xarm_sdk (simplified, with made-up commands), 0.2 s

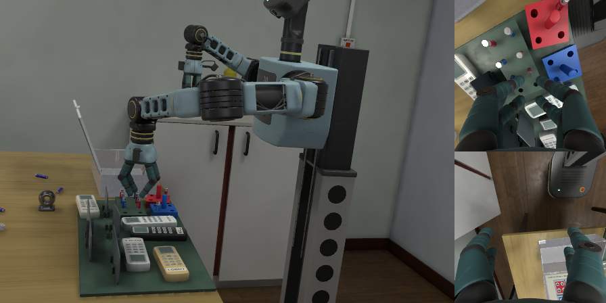R 272 -420 272, 0 0 -100, 0 100 0, 112, tips 19 -66 131, 19 66 131, -19 66 131, -19 -66 131. L 464 109 79, 0 0 -100, -94 34 0, 16, tips 19 16 131, 19 -16 131, -19 -16 131, -19 17 131. Base. Camera 539 1479 525, -21 -95 -23, -98 19 10
right.set_servo_cartesian([272.2, -419.9, 271.7, 180.0, -0.1, 180.0])
right.set_gripper_position(850)
right.move_thumb(18.6, -65.9, 131.1)
right.move_index(18.6, 65.7, 131.2)
right.move_middle(-18.6, 65.7, 131.2)
right.move_ring(-18.6, -65.7, 131.2)
left.set_servo_cartesian([463.7, 109.3, 79.0, 179.9, -0.1, -110.0])
left.set_gripper_position(125)
left.move_thumb(18.6, 16.1, 130.8)
left.move_index(18.6, -16.5, 131.2)
left.move_middle(-18.6, -16.3, 131.3)
left.move_ring(-18.6, 16.5, 130.7)
base.move(0.0, 0.0, 0.0)

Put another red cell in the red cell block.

right.set_servo_cartesian([272.5, -420.1, 271.6, 180.0, -0.1, 180.0])
right.move_thumb(18.6, -65.8, 131.2)
left.set_servo_cartesian([465.7, 108.5, 75.4, 180.1, -0.1, -110.1])
left.set_gripper_position(123)
left.move_thumb(18.6, 16.7, 130.9)
left.move_index(18.6, -16.6, 131.1)
left.move_middle(-18.6, -16.2, 131.3)
left.move_ring(-18.6, 16.7, 130.6)
